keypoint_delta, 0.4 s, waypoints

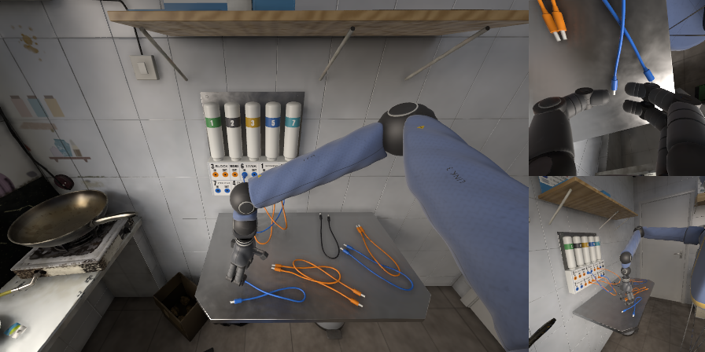R -81 693 448, -8 100 3, -41 -1 -91, 20, tips 0 -22 158, 15 21 161, -15 21 160. Base. Head 7 31. Camera 771, 0 52 86, 100 0 0

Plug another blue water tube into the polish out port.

R520575494500499502501500502t500500500i500500500m500500500 B500500500 E500500
